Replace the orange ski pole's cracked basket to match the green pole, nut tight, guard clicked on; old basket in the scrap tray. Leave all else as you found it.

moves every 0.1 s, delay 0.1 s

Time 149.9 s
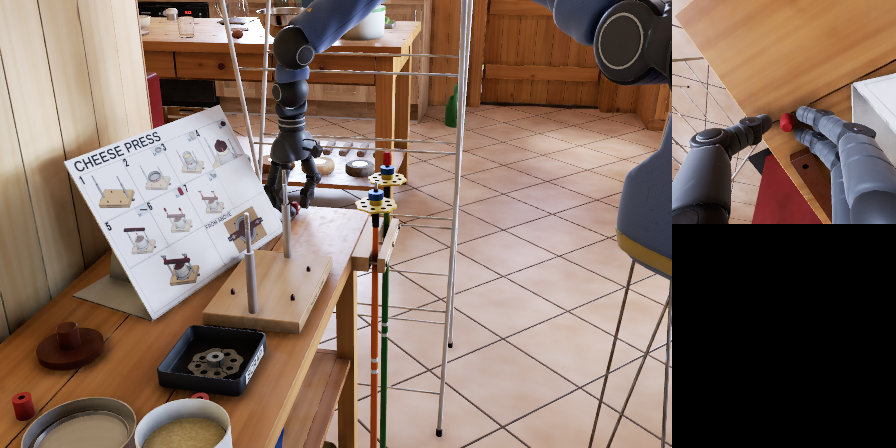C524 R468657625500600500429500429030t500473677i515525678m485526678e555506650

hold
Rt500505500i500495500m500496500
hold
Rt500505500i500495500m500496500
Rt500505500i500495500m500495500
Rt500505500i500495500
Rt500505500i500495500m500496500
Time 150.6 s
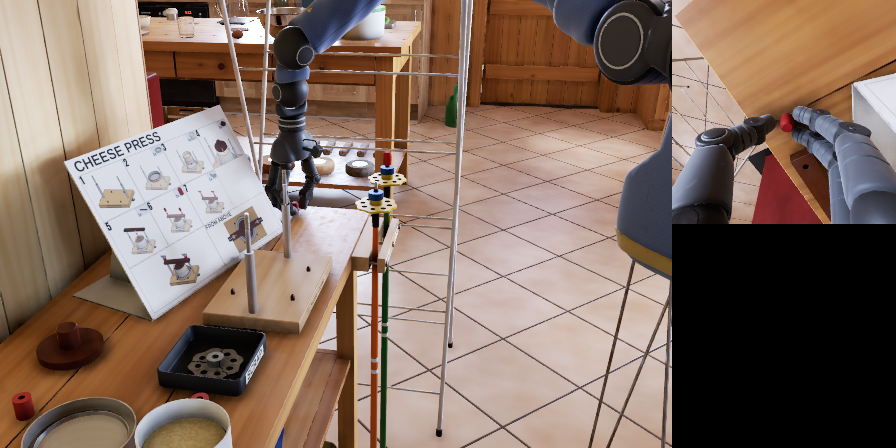C524 R468657625500600500429500429019t500479677i515520678m485521678e555506650

Rt500505500i500495500m500495500
Rt500505500i500495500
Rt500505500i500495500m500495500
Rt500499500i500501500m500495500
Rm500495500
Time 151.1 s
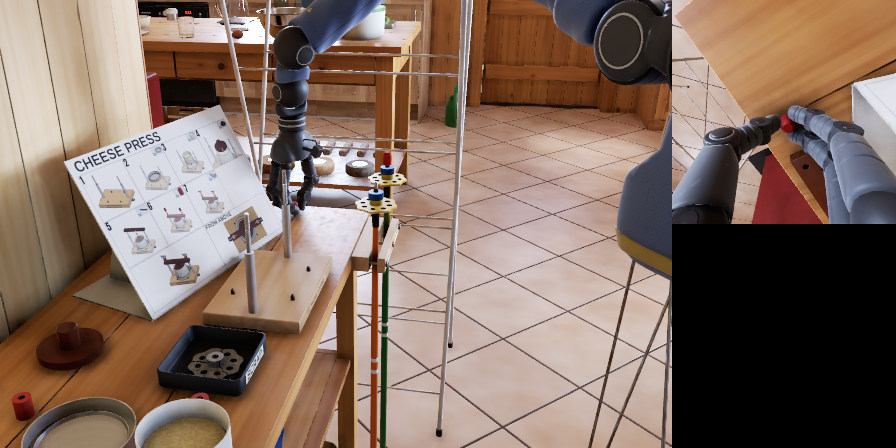C524 R468657625500600500429500429007t500485677i515514679m485515678e555506650

Rt500504499i500497499m500499500
Rt500508498i500495499m500500499
Rt500507498
R501495499t500504498m500499499
R501488499m500497499
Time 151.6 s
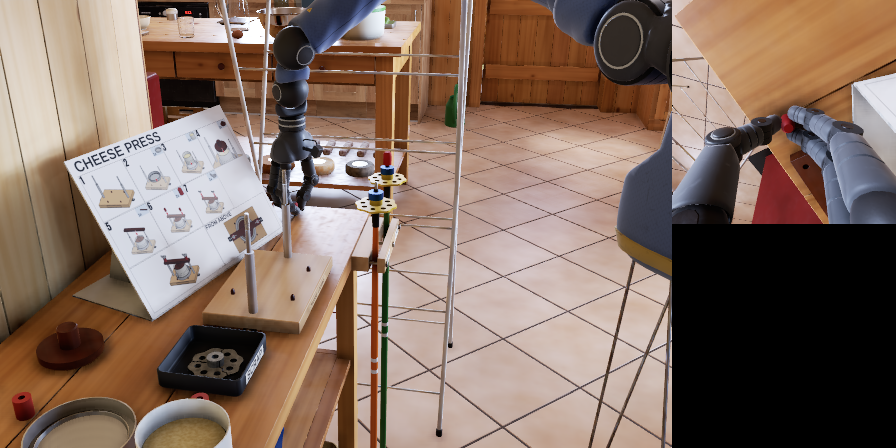C524 R468657625500600500429500429005t500487677i515514679m485515678e555506650

R502479499t500503499
R503471498
R507463494
R512457487
R518455480
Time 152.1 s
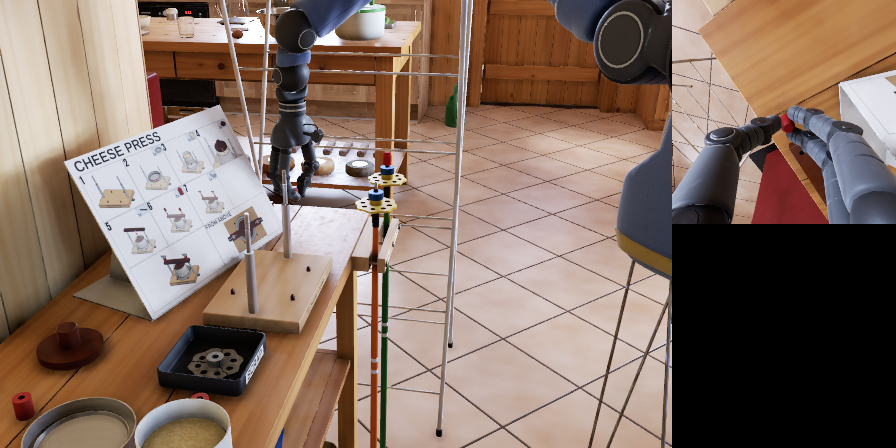C524 R469646624500600500429500429005t500486677i515514679m485514678e559499648

R524458473t500505498e518472494
R529463468i500495498e518474494
R531467464e519478495
R533471462m500497499e518482497
R534474462e517485497
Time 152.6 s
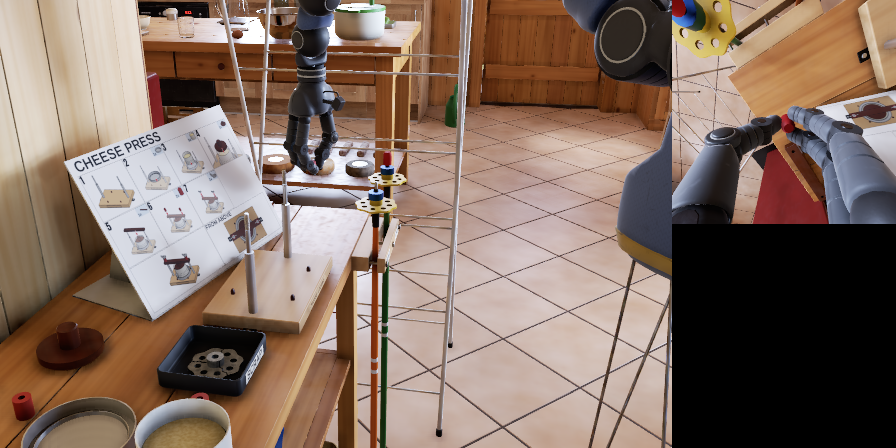C524 R481626610499600501429500429005t500487677i515514679m485514678e570483645

R535475461e516486497
R535478460e514489498
R536479459e513490498
R536482458e510492498
R534488461e506495498
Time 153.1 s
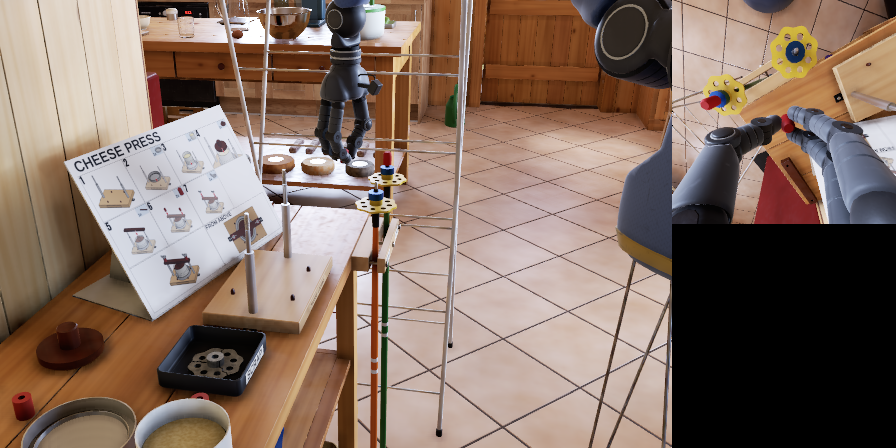C524 R499614590499600501429500429005t500487677i515514679m485514678e580474643

R530494466
R523502474
R514509484
R507513492
R503512497
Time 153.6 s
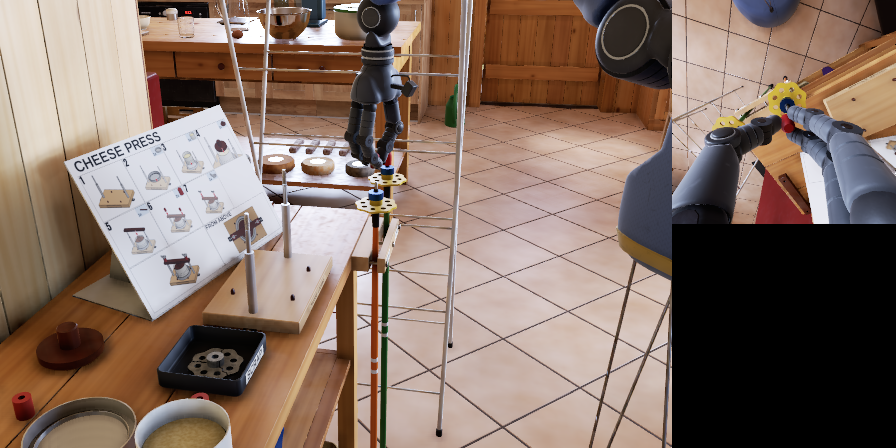C524 R512613575499600501430500429005t500487677i515514679m485514678e580473643

R502507498
R502502499
hold
hold
hold
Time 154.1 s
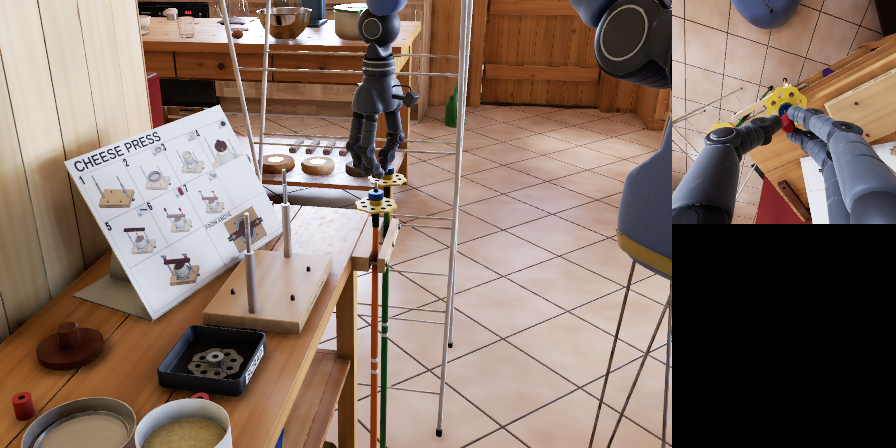C524 R513617575500600500429500429005t500487677i515514679m485514678e578476644

R501501499
R501502499
R501503499
R501503499
R502504499
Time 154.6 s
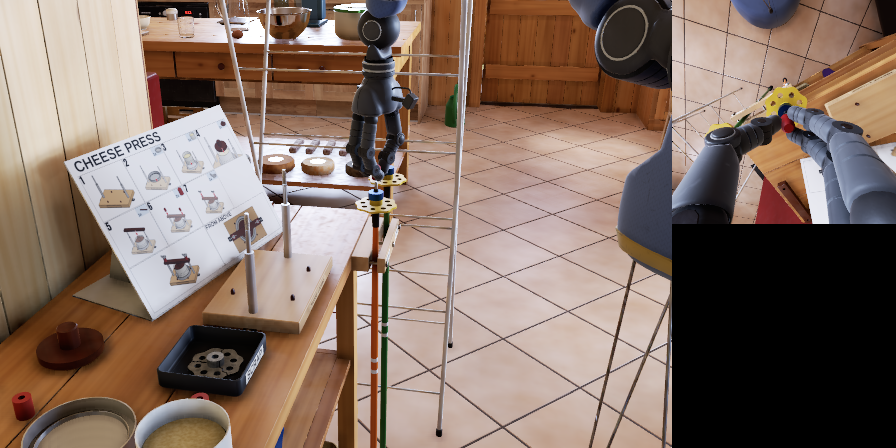C524 R513618574500600500429500429005t500487677i515514679m485514678e577477644

R502505499
R501508500
R501509500
R501506499
hold
